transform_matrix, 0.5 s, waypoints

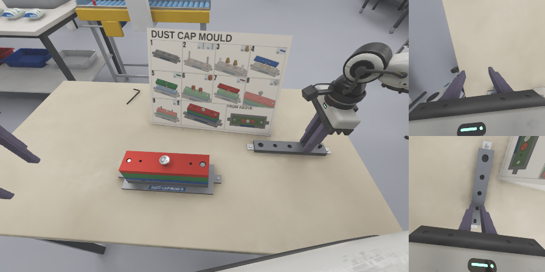R 408 -379 34, 0 0 -100, 97 -23 0, 21. L 380 339 131, 0 0 -100, 97 -24 0, 70. Base. Camera 145 -13 467, 62 -11 -77, -18 -98 0
right matrix: 0.234 0.972 -0.004 0.408 0.972 -0.234 -0.002 -0.379 -0.003 -0.004 -1.000 0.034; gripper: 0.021
left matrix: 0.239 0.971 0.001 0.380 0.971 -0.239 -0.003 0.339 -0.003 0.002 -1.000 0.131; gripper: 0.070
base: 0.000 0.000 0.000

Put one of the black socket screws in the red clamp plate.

right matrix: 0.234 0.972 -0.005 0.408 0.972 -0.234 -0.001 -0.378 -0.002 -0.004 -1.000 0.047; gripper: 0.000
